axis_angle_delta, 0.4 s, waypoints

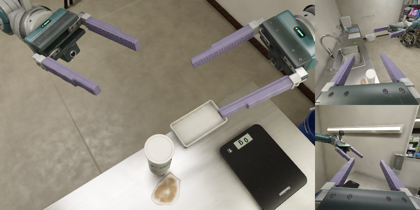R 392 205 457, 36 92 12, 93 -36 0, 80. L 382 351 436, 52 -78 -34, -83 -56 0, 80. Camera 576 310 736, -43 -9 -90, -21 98 0

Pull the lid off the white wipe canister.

right position: 0.0 0.0 -9.8
left position: 0.1 0.0 -9.8
